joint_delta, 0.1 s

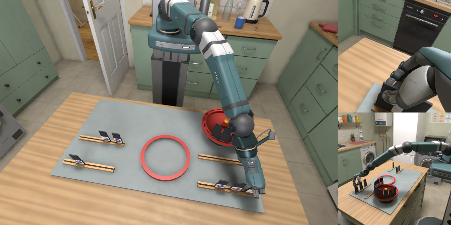R joints -30 83 43 11 39, 740 429 900, 0 44 -90, 100 -1 0, 10, tips 15 34 124, 21 59 126, 4 59 126. Torso joints 764. Base. Camera 1002 129 1479, -69 -7 -72, -15 99 5

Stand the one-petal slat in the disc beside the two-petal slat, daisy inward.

R500506497495500492t500504500i500494500m500494500 B500500500
